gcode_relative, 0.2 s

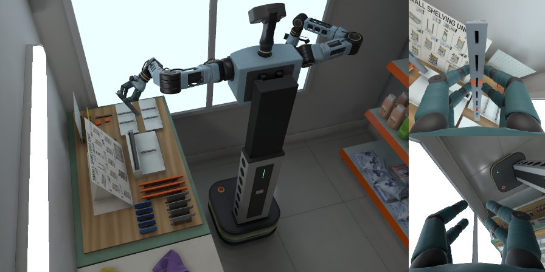R 357 -313 345, 6 12 -99, -87 50 1, 30, tips 19 -23 131, 19 24 131, -19 23 131, -19 -24 131. L 200 667 355, -17 76 -62, 87 41 26, 13, tips 18 14 130, 19 -15 130, -19 -14 130, -19 15 130. Base. Camera -1281 715 1611, 65 -21 -73, -29 -96 2

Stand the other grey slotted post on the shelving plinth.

T1 G91 G1 X0.0 Y0.0 Z0.0 A0.0 B0.0 C0.0 S30.6
T2 G91 G1 X6.9 Y0.1 Z-1.9 A4.3 B5.3 C-4.7 S0.0
